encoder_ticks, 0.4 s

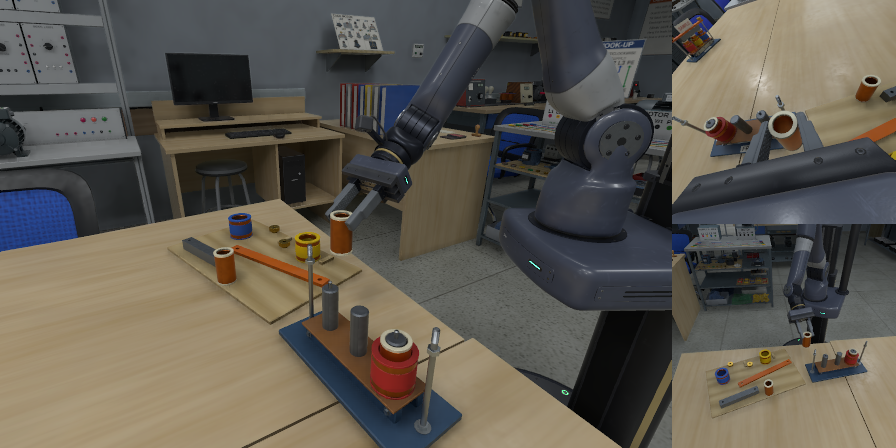R joints 7 35 116 109 41 32, 517 88 939, 62 56 -56, 67 -74 1, 37. Torso joints 504. Base. Camera 540 636 1160, -2 -92 -39, -100 2 1
2122,2451,3368,3294,2518,2416,37,504,0,0,2048

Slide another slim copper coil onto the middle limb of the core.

1998,2406,3413,3301,2520,2413,27,504,0,0,2048
